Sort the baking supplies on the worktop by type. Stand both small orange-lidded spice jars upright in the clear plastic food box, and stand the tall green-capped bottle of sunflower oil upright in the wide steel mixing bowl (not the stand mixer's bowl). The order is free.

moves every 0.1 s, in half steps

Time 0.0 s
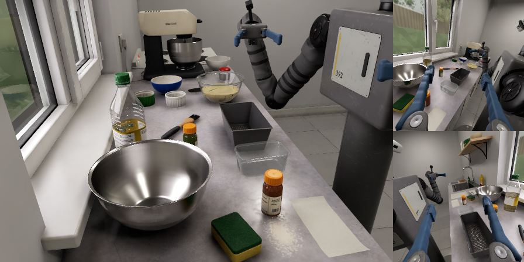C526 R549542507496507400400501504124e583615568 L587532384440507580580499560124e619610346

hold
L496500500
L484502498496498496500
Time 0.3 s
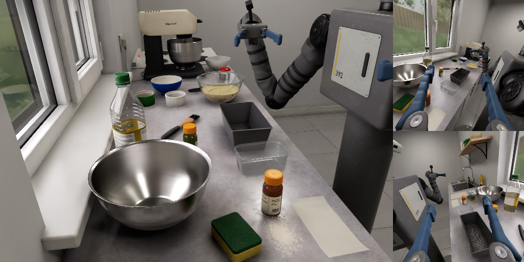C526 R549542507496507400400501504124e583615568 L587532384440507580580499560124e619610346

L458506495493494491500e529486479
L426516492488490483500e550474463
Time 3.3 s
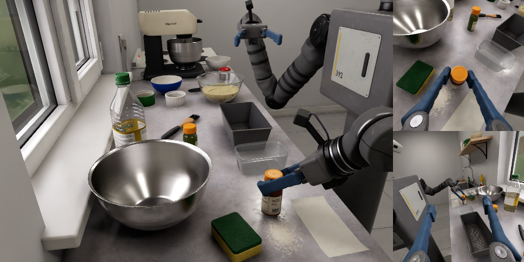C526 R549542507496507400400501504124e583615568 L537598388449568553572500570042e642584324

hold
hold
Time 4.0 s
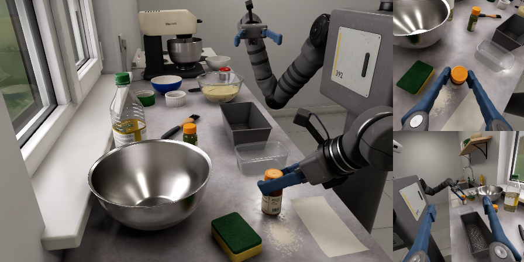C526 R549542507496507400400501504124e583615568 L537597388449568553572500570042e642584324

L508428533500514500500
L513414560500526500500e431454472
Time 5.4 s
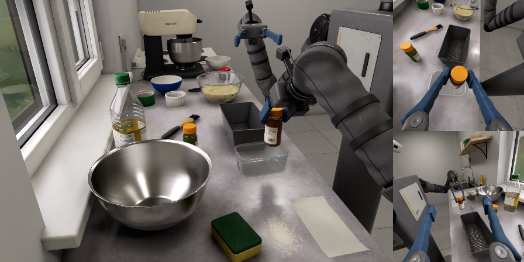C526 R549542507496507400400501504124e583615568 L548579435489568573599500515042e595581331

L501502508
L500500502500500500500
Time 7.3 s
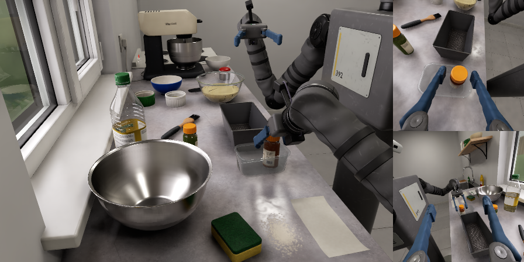C526 R549542507496507400400501504124e583615568 L548597436488568573599500516066e604589331

L496462479
L484434466500498500500
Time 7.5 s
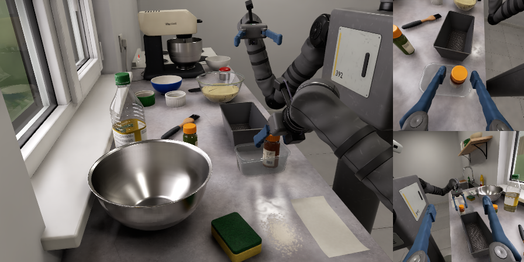C526 R549542507496507400400501504124e583615568 L548596435488568573599500516066e604588331

L467414458500494500500e471462489
L440404457502482500500
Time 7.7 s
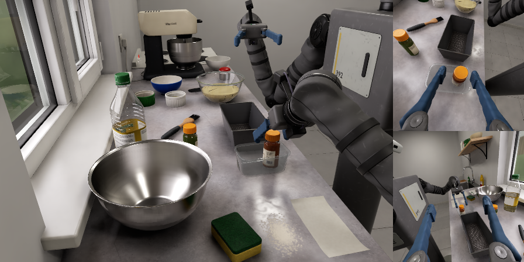C526 R549542507496507400400501504124e583615568 L546590432488568573599500517066e602585329

L414402460504470500540
L391414469506458503540
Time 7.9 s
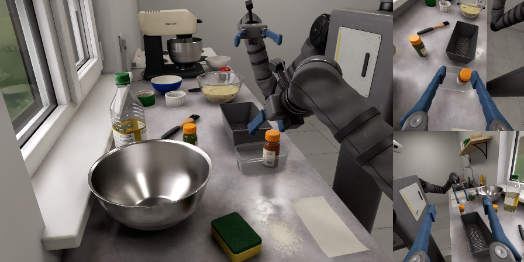C526 R549542507496507400400501504124e583615568 L540582429483567572597500523066e599582329

L374426476506452503540
L365440483508450503540
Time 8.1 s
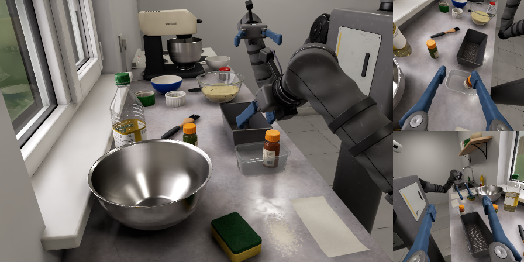C526 R549542507496507400400501504124e583615568 L534577427477567571595500531066e595580330

L362450488508448503540e434492533
L360458492507448505526e433494539
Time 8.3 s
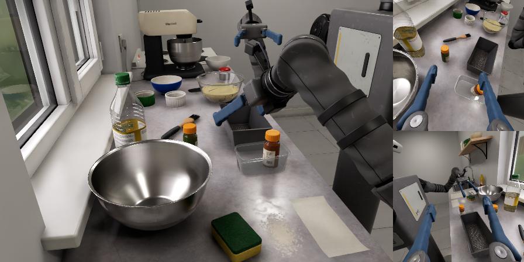C526 R549542507496507400400501504124e583615568 L521572425465565568589500546113e590579332

L360462494506446505500e431494542
L358464496505446507500e428490546
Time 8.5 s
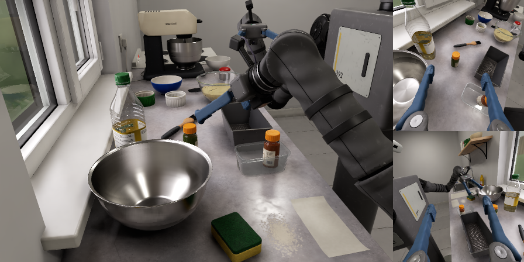C526 R549542507496507400400501504124e583615568 L510569425456563563582499558124e584579335

L356466496505446507500e426486550
L353470497503448506500e425484556
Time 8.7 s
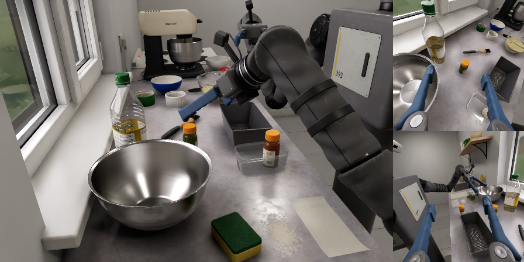C526 R549542507496507400400501504124e583615568 L499566425447562558573499568124e579578339

L353474499503450506500
L359482504503460506500
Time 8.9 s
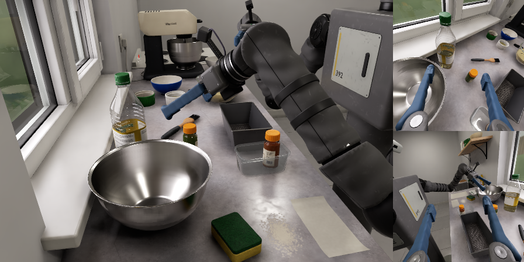C526 R549542507496507400400501504124e583615568 L488564424439561551564499577124e573576343

L372490510501468506500
L400500513
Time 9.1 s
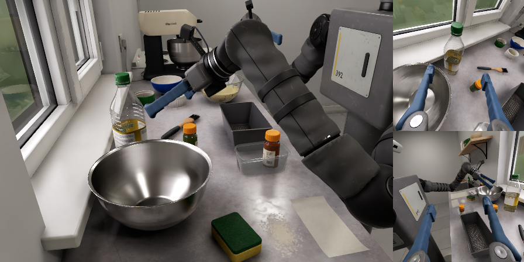C526 R549542507496507400400501504124e583615568 L478563425434560545556499583124e567575348

L428506514
L458508511e484494518
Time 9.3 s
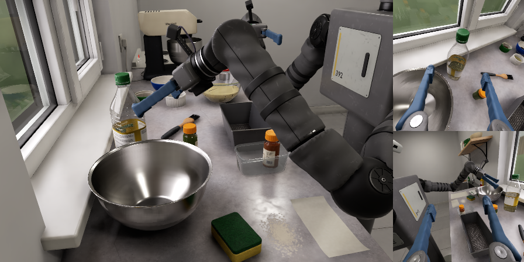C526 R549542507496507400400501504124e583615568 L471563426432559543553500585124e564574351

Le493496507
L492504503
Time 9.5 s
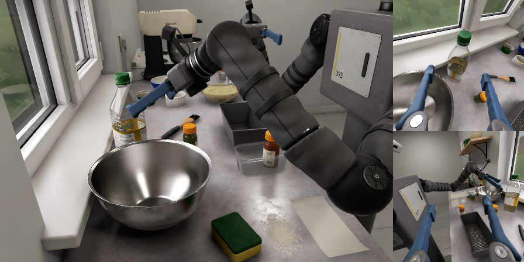C526 R549542507496507400400501504124e583615568 L469563427431559542552500585124e563573352

hold
hold
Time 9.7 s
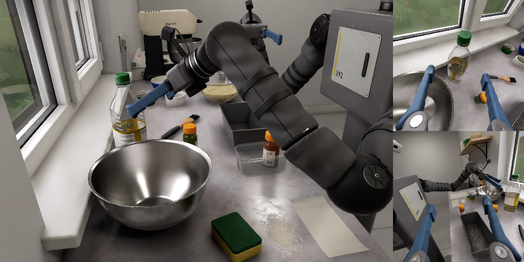C526 R549542507496507400400501504124e583615568 L469564427431559542552501585124e563573352

hold
L485512508
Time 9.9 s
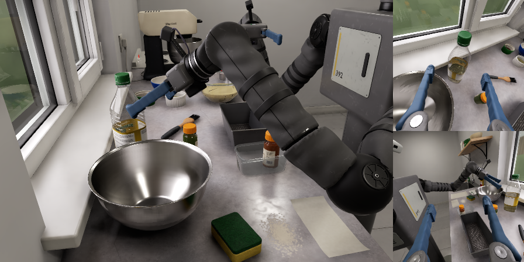C526 R549542507496507400400501504124e583615568 L468564427431559542552501585124e563573352

L467526520
L441546538e478502534
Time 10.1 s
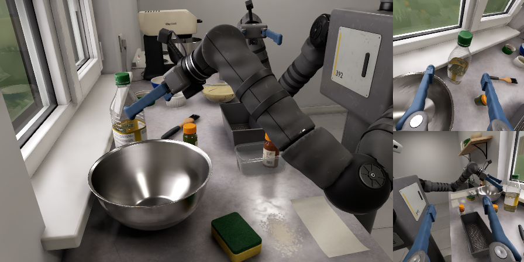C526 R549542507496507400400501504124e583615568 L466566428431559542552500585124e562574353

L422560550502500500500e471504547
L416564553
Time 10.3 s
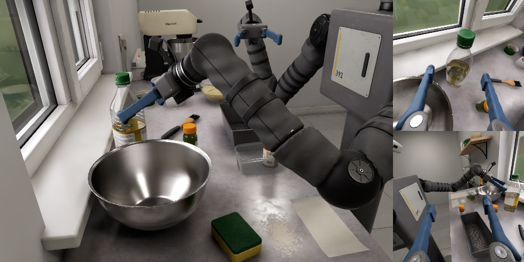C526 R549542507496507400400501504124e583615568 L460570432431559542552500585124e560574356

L418560549
L433550541
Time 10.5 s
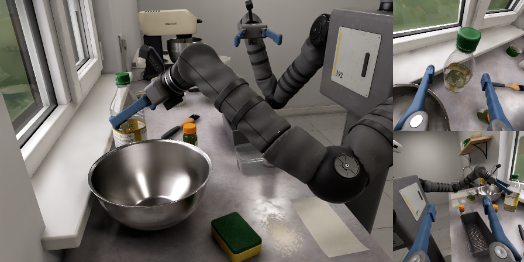C526 R549542507496507400400501504124e583615568 L454575436431559543552500585124e558574361

L448538530
L467524520
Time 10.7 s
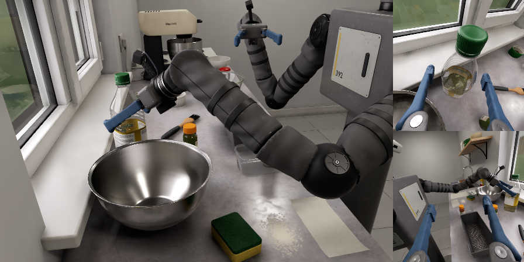C526 R549542507496507400400501504124e583615568 L450578438431559543552500585124e556575365

hold
hold
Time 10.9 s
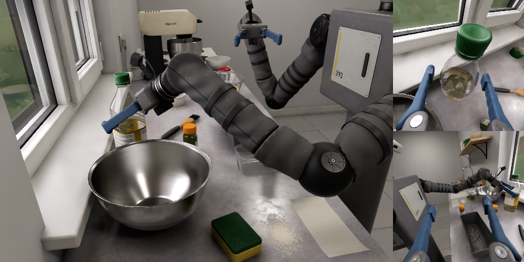C526 R549542507496507400400501504124e583615568 L448579439431559542552500585124e555575367

L498502502500498500460
L500500500500498500460
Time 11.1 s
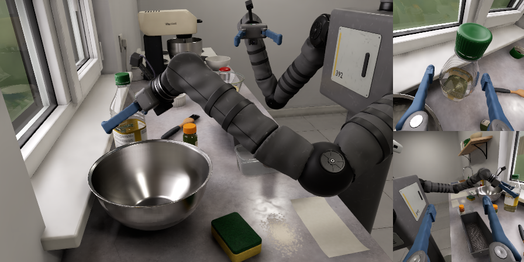C526 R549542507496507400400501504124e583615568 L448579439431559542552500585124e555576367

L500500500500500500460
hold
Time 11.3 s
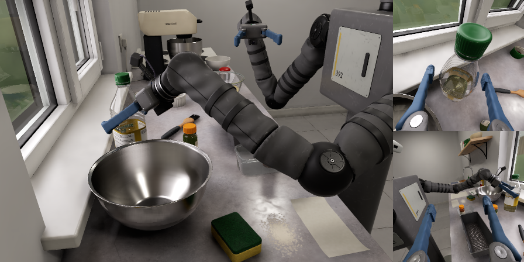C526 R549542507496507400400501504124e583615568 L448579439431559542552500586121e555576367

hold
L500500500500500500460
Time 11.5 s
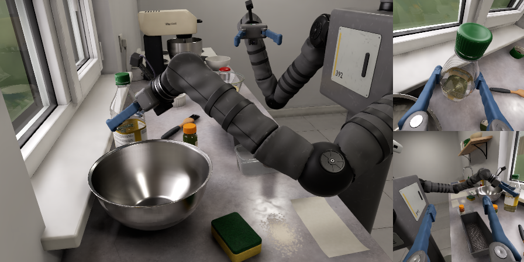C526 R549542507496507400400501504124e583615568 L448579439431559542552500585086e555576367

L500500500500500500471
hold
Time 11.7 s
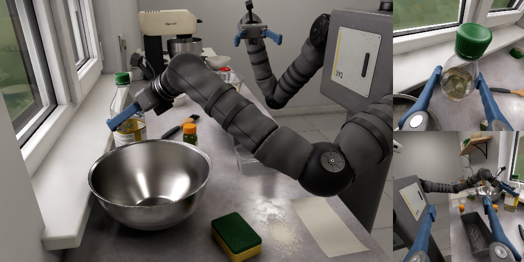C526 R549542507496507400400501504124e583615568 L448579439431559542552500585086e555576367

hold
hold
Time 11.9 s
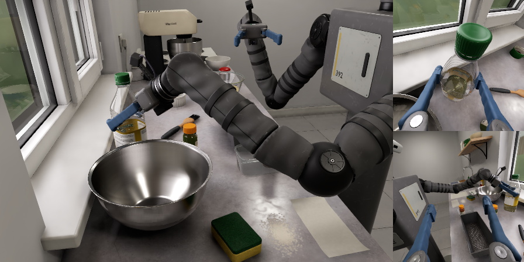C526 R549542507496507400400501504124e583615568 L448579439431559542552500585082e555576367

hold
hold
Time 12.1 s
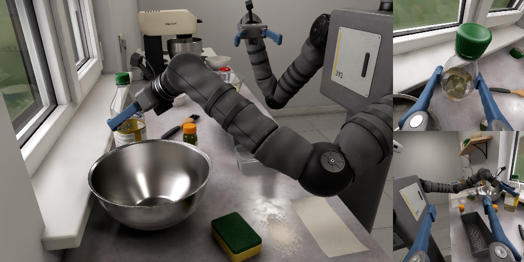C526 R549542507496507400400501504124e583615568 L448579439431559542552500585082e555576367

L500478500500500500490
L500452500500500500490e487462492
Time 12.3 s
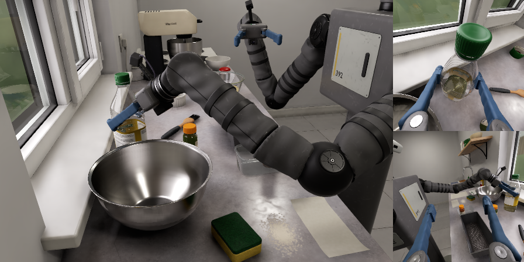C526 R549542507496507400400501504124e583615568 L448578439431559542552500585082e555575367

L500414500500496500490e479432488
L500382496500494500500
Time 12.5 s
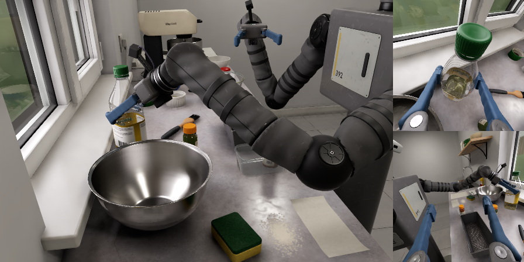C526 R549542507496507400400501504124e583615568 L448574439431559542552500586082e554572366

L503360492500490500500
L508352483500490500500
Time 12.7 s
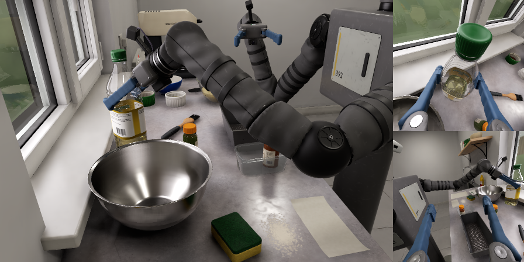C526 R549542507496507400400501504124e583615568 L448564439430559541550499587082e551564366

L516354464500488502500
L525366440500486502500
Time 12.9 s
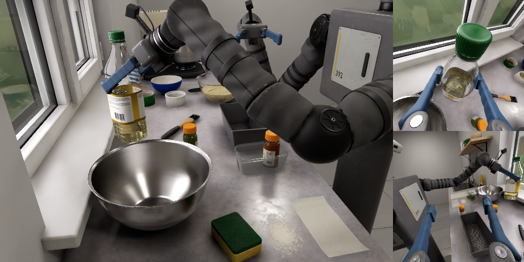C526 R549542507496507400400501504124e583615568 L449550436429559538546500589082e550557365

L536394412500486502500
L547424389500486502500
